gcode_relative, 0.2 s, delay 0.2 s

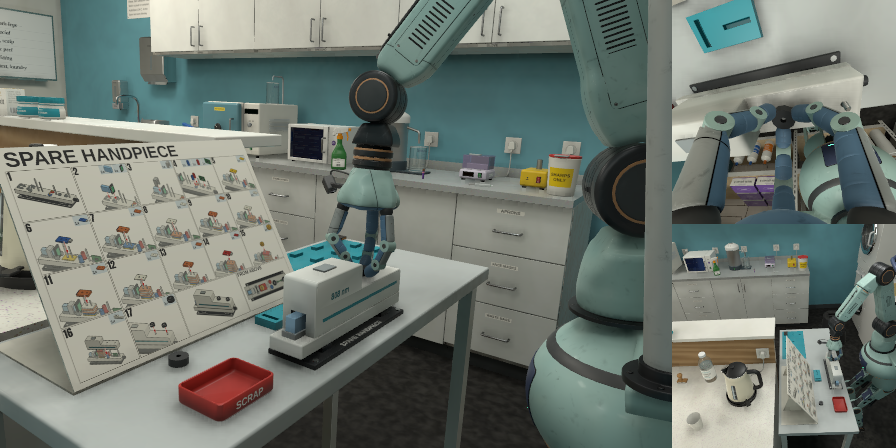R 316 122 91, 0 9 -100, -69 -72 -7, 19, tips 0 -18 146, 14 9 145, -16 8 146. Base. Camera -75 800 327, 53 -82 -22, -83 -55 4

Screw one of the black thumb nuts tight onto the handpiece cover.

G91 G1 X0.7 Y-0.6 Z3.0 A-0.4 B-1.5 C12.5 S25.5
M100 (thumb) 0.0 -2.1 0.1
M100 (index) 2.3 1.1 0.2
M100 (middle) -1.2 0.4 -0.7
